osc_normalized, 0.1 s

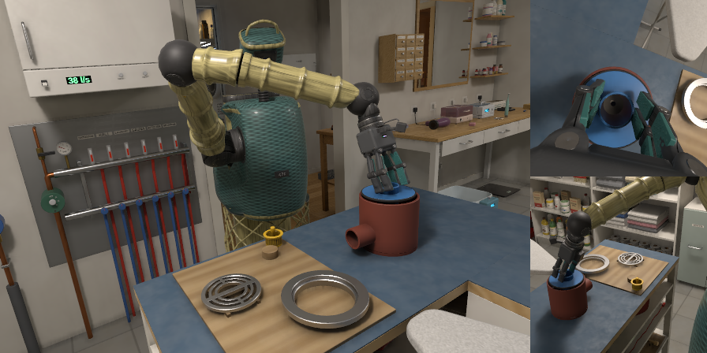R 726 101 175, 39 11 -91, 28 -96 0, 55. Camera 1431 -457 465, -92 29 -28, 32 94 -8

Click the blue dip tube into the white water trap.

[0.002, -0.001, -0.014, 0.000, 0.000, 0.000, 0.19]
